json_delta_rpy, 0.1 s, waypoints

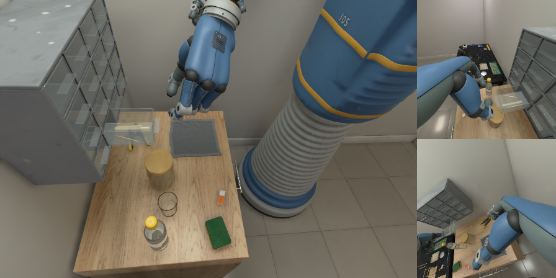R 584 -85 1244, 14 84 -53, 88 -35 -33, 154, tips 26 -17 196, 37 167 199, 7 168 200, -22 168 194. L 738 328 1178, 49 4 -87, 9 -100 1, 30, tips 28 -36 181, 29 -114 184, 11 -70 119, -18 -65 106. Camera 709 744 1558, -11 -61 -78, -99 9 8

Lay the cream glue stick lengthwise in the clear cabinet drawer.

{"right": {"position": {"x": 1.5, "y": 0.0, "z": -0.6}, "rotation": {"roll": -0.1, "pitch": -0.1, "yaw": -0.1}}, "left": {"position": {"x": -48.0, "y": 0.4, "z": 12.0}, "rotation": {"roll": 1.0, "pitch": -5.9, "yaw": 0.9}, "grip": 0.22, "thumb": {"thumb_x": -0.9, "thumb_y": 1.9, "thumb_z": 2.0}, "index": {"index_x": -0.5, "index_y": -1.5, "index_z": 0.8}, "middle": {"middle_x": -0.1, "middle_y": 0.0, "middle_z": -0.5}, "ring": {"ring_x": 0.0, "ring_y": 0.0, "ring_z": 0.1}}}
